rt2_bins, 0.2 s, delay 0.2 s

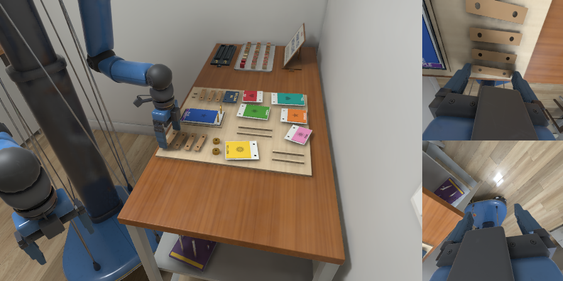R 474 -166 90, 0 0 -100, 0 -100 0, 94. L 265 244 34, 0 0 -100, 49 -87 0, 94. Base. Camera 940 -117 626, -60 48 -64, 66 75 -5

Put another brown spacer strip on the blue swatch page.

0 128 128 128 128 128 128 0 128 128 128 128 128 128 23 128 128 128
